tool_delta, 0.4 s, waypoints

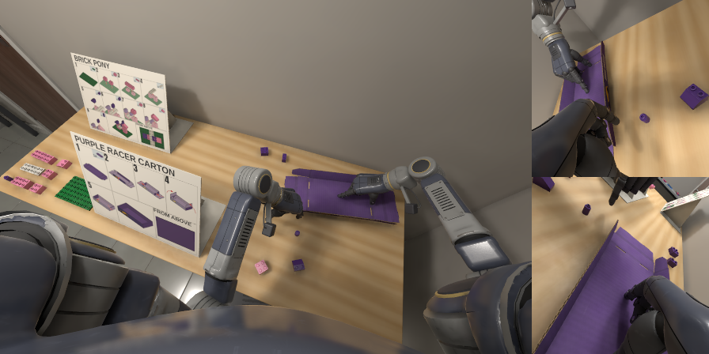R 325 686 317, 0 100 1, -97 0 23, 70, tips 14 -12 123, 12 102 124, 6 44 71, -10 41 63, -21 39 57. L 57 623 226, -14 99 -2, -98 -14 -13, 57, tips 15 3 124, 15 -96 126, 6 -44 74, -10 -40 66, -22 -39 60. Base. Camera 1478, 0 86 51, 100 0 0

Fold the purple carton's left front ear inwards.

R504498511500501499485t501506502i503496502m500500501r500500502l500500501 L456483538500499505499t500500500i500500500m500500500r501500500l500500501 B500500500
